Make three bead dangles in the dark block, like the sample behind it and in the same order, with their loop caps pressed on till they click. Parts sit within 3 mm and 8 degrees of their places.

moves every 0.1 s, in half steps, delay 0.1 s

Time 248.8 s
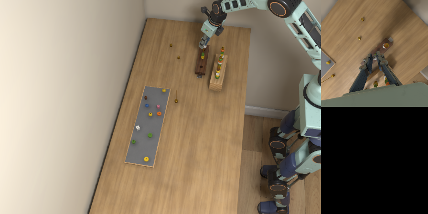C556 R543837571480596517566500575017e599715503

hold
hold
hold
R500512500
R500528500
R500540502
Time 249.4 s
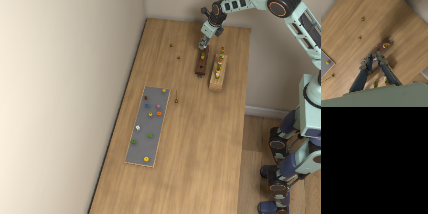C556 R543838571480596517566500575017e599716504

R500542502
R500532500
R501520498
R500510500
hold
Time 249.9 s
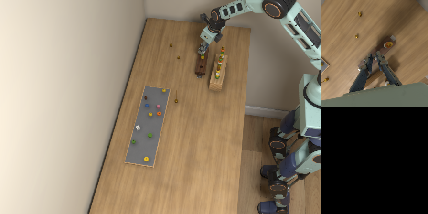C556 R543847571480596517566500575017e596720507

hold
hold
R500500500500500500508
hold
hold
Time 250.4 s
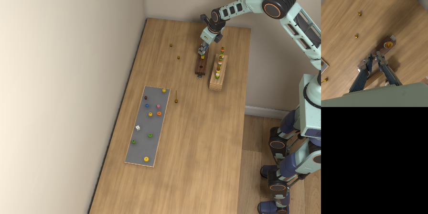C556 R543847571480596517566500575020e596720507

hold
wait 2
R500476500
R499450496
R493430487500494498500e514470466
R483430473500486498500
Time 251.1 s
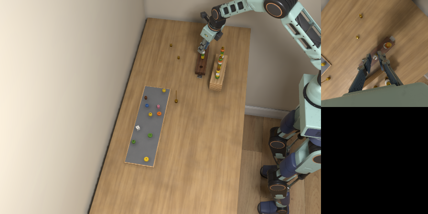C556 R543842571480596517566501575025e597718505

R469450456500478498500
R459474440500470498500
R450494430500464498500
R447502426500462498500
R450504428500462498500
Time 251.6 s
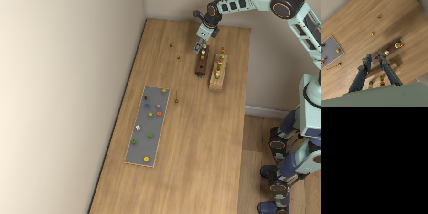C556 R534831558478597512548500588025e600713498

R450506428500462498500
R449506426498462499500
R447504426498462499506
R450504428500464498500
R450504428500462498500
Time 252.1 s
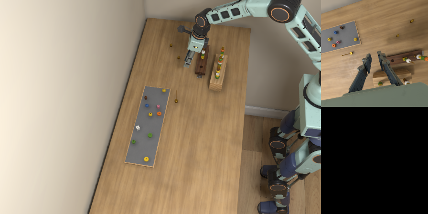C556 R520832538477597503514500599025e596715495

R449506426500462498500
R449506426500462498500
R451508425500462498500
R451512427500462500500
R449522426502462500500e464536480
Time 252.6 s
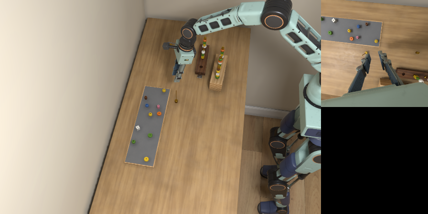C556 R507834518480598495478500598031e590720492

R450534428501464498500
R449546426500464498500
R452552429500464500500
R455552435500466500500
R460544444502470500500
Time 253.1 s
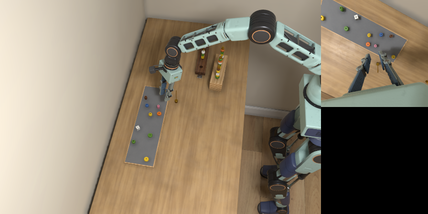C556 R493844498485598490446501584031e579734488

R472532460500478500500
R484520475500488502500
R493510487500494502500
hold
hold
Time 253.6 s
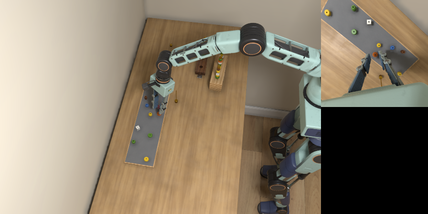C556 R486852489487599488432500573031e573744485

hold
hold
R500512500
R500526500
R498536500
R498538500
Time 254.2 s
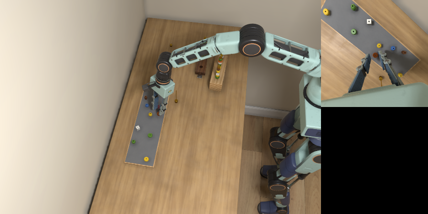C556 R486855489487598488432500573031e573746486

R500532500
R502520500
R500508500
hold
hold
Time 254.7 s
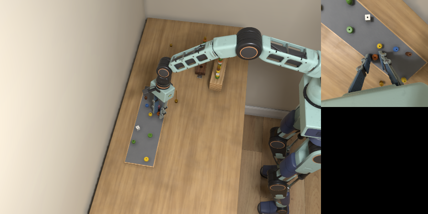C556 R486861489487598488431500573031e571750486

hold
R500500500500500500488
hold
hold
hold
hold
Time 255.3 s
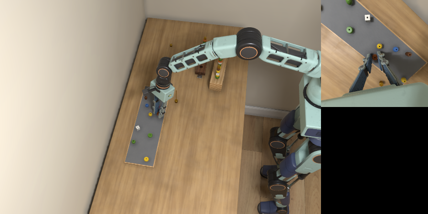C556 R486861489487598488432500573020e571750486

hold
R502476501500502500500
R506450507500504500500
R517428527500514500500
R530422546500524500500
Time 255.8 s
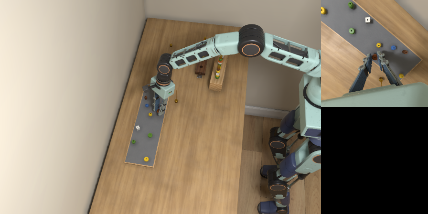C556 R487854490487598488433500575020e573746486

R539426560500532500500
R546434569500536498500
R546446571498536499500
R544456572500538498500
R546470571500538498500e527464502
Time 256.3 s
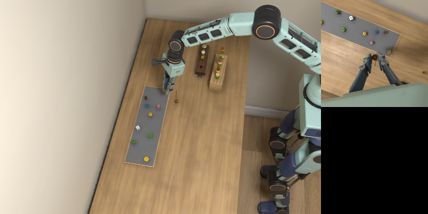C556 R498836507483598493460500592020e583728489

R546482569500538498500
R546492571500538500500
R547498573500538500500
R546498571501538498500
R544498572501538498500
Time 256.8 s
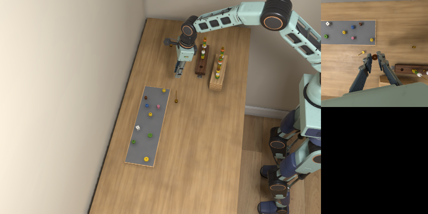C556 R511833527482598499496500600020e590720492

R546500569500536500500
R549500573500538500500
R547498573500538500500
R547498573500538500500
R546498569500536498500
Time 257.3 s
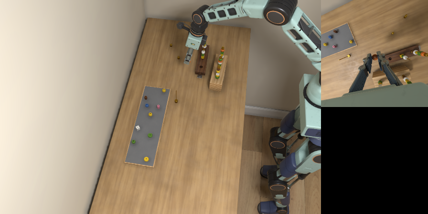C556 R524832546483598505531500595020e594717495

R546498571501538498500
R546500571502538500500
R546500571500538500500
R543502566500534500500
R536504557500530500500
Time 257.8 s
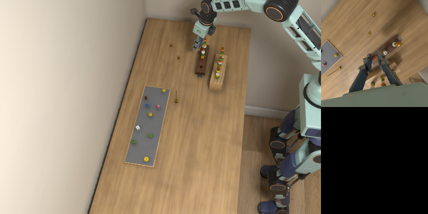C556 R536832565486598511562500578020e595717500

R526504539500522500500
R519504526502514500500
R507502513502506500500
R500500502
hold
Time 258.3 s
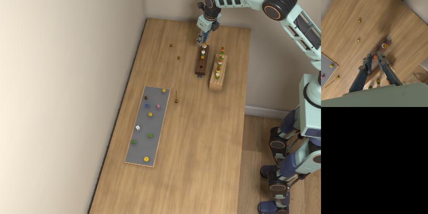C556 R541833573488598513573500568020e595719503

hold
R501502498
R505504495
R504506493
R504506493
R505508495
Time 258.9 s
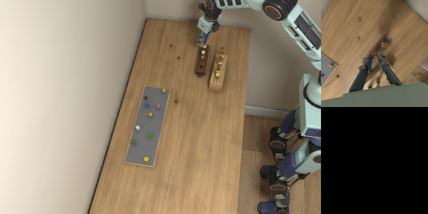C556 R542834572488598513573500568020e595718503

R503508497
R502508500
R502508500
R502508500
R500510500
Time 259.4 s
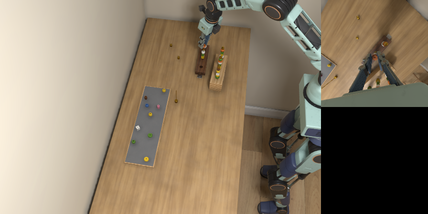C556 R543836571488598513573500569020e595719503

R500510500
hold
hold
hold
hold
R498516500
